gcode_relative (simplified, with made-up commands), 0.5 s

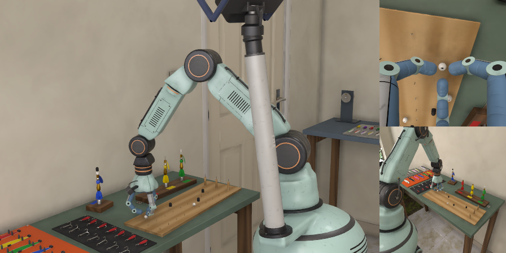R 435 165 27, -1 0 -100, 95 -32 -1, 21, tips 0 -18 133, 16 9 132, -16 9 133. Base. Camera -676 1250 679, 62 -75 -22, -77 -63 -2

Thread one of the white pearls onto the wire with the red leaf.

G91 G1 X-0.1 Y0.2 Z-17.0 A0.0 B0.0 C0.0 S10.6
M100 (thumb) 0.0 5.9 0.0
M100 (index) -4.0 -2.1 0.1
M100 (middle) 4.9 -1.9 -0.1
